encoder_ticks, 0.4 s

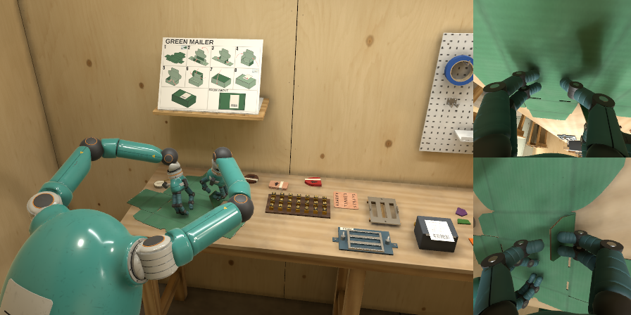R joints 113 47 -64 70 -85 79 -44, 656 -56 871, 14 33 -93, 5 -94 -33, 18, tips 0 -20 130, 12 15 131, -12 15 130. L joints 129 50 -96 85 -59 62 55, 556 4 840, -6 -35 -93, 100 0 -7, 30, tips 0 21 143, 12 -27 144, -12 -25 146. Torso joints 340. Base. Camera -609 -904 1863, 76 44 -47, 49 -87 -2
3335,2587,1317,2846,1076,2946,1548,18,0,-20,130,12,15,131,-12,15,130,3514,2614,958,3010,1379,2755,2670,30,0,21,143,12,-27,144,-12,-25,146,340,0,0,2048

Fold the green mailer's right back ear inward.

3381,2551,1261,2800,1027,3012,1568,4,0,-13,130,12,7,131,-12,7,130,3500,2608,951,3008,1370,2740,2667,34,0,25,145,12,-26,146,-12,-24,146,339,0,0,2048
